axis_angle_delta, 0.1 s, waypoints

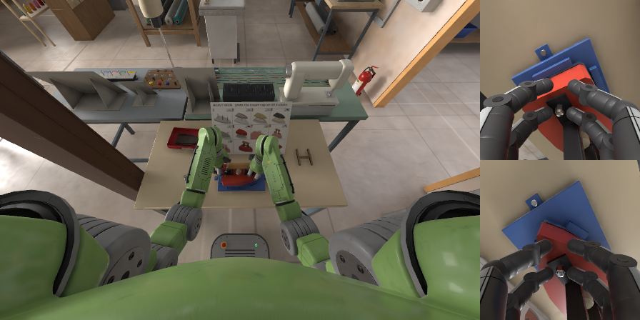R 449 -77 90, 5 10 -99, -88 48 0, 15, tips 18 -16 146, 18 16 146, -18 16 146, -18 -16 147. L 463 88 91, -6 -10 -99, 88 -47 0, 15, tips 18 16 146, 18 -15 147, -18 -16 147, -18 16 147. Base. Head 0 60. Camera 100 0 827, 50 0 -87, 0 -100 0

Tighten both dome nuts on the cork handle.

right position: 0.5 -0.1 0.0; rotation: 0.00 0.00 1.00 17.3; gripper: 1.6; thumb: 0.0 0.0 0.0; index: 0.0 0.0 0.0; middle: 0.0 0.0 0.0; ring: 0.0 0.0 0.0
left position: -0.5 0.2 0.0; rotation: 0.00 0.00 1.00 17.3; gripper: 1.5; thumb: 0.0 0.0 0.0; index: 0.0 0.0 0.0; middle: 0.0 0.0 0.0; ring: 0.0 0.1 0.0
base: 0.0 0.0 0.0
head: 0.0 -0.1
